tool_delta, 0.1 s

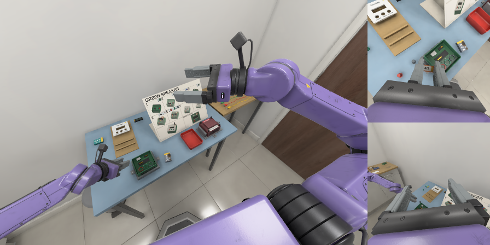R 3 184 313, -93 21 30, 27 -14 95, 94. L -291 572 255, 20 77 60, 95 0 -32, 27. Base. Head -19 48. Camera 696, 0 74 67, 100 0 0

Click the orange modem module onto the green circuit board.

R500500500 L520515514518501477473 B500500500
